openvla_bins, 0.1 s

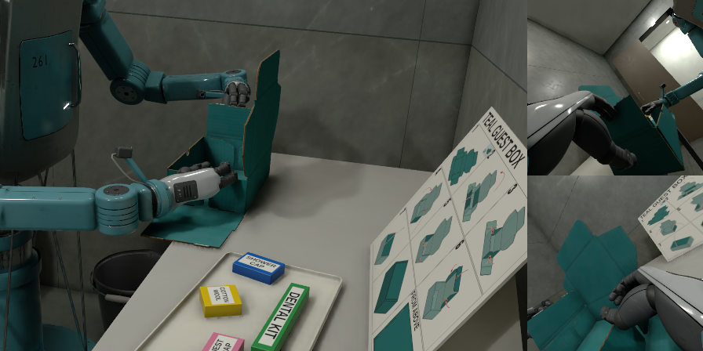R -95 -12 1136, 21 -25 95, 97 -3 -22, 18, tips 22 34 123, 21 67 125, 6 67 125. L -72 -121 1354, -5 85 -53, -25 50 83, 73, tips 15 -3 125, 21 -92 125, 4 -90 125. Camera 456, 7 -94 -34

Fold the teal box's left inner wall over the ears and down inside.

128 128 128 128 128 128 67 128 128 128 128 128 128 128 128 128 129 130 123 128 135 126 197 128 128 128 128 128 128 128 128 128
